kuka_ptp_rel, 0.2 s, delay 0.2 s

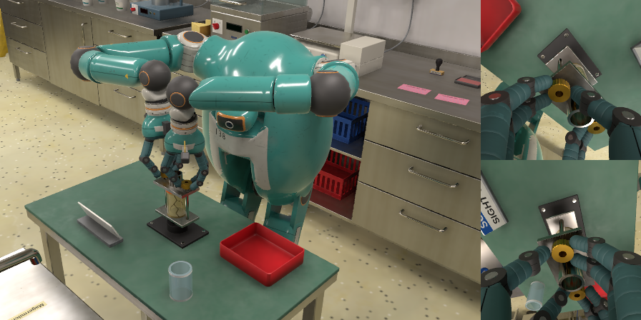R joints 93 45 -63 109 92 -91 -73, 408 -34 160, 5 11 -99, -92 40 0, 22, tips 0 -21 145, 12 18 146, -12 18 146. L joints 106 47 -83 98 -70 81 18, 422 44 160, -10 -8 -99, 59 -81 0, 19, tips 0 19 146, 12 -18 147, -12 -18 146. Torso joints 477. Base. Camera 1246 704 763, -76 -47 -46, -54 84 3

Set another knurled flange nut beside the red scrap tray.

R: PTP_REL {A1 -0.02, A2 -0.12, A3 0.39, A4 -0.54, A5 0.75, A6 -0.31, A7 -5.76}
R: GRIP(0.0)
R: SET_thumb({thumb_x 0.0, thumb_y 3.7, thumb_z -2.7})
R: SET_index({index_x 0.0, index_y -3.8, index_z -1.8})
R: SET_middle({middle_x 0.0, middle_y -3.6, middle_z -1.6})
L: PTP_REL {A1 0.77, A2 0.66, A3 -0.79, A4 0.65, A5 0.52, A6 -1.15, A7 5.43}
L: GRIP(1.0)
L: SET_thumb({thumb_x 0.0, thumb_y -1.4, thumb_z -0.3})
L: SET_index({index_x 0.0, index_y 2.3, index_z -0.5})
L: SET_middle({middle_x 0.0, middle_y 1.9, middle_z 0.4})
